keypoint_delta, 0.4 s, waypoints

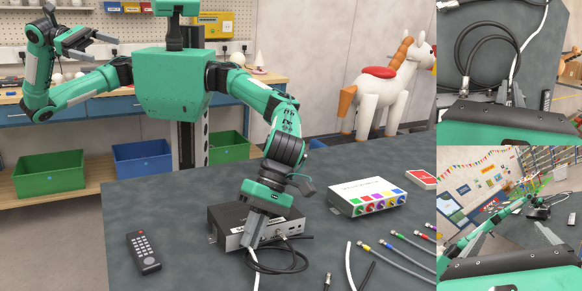R -330 114 955, 94 19 -29, -34 31 -89, 110. L 72 452 540, -35 83 -44, -81 -50 -31, 11. Camera 492, 1 40 92, 100 -1 0

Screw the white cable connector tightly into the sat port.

R499500500500500500500500500 L518512503458466492474493498
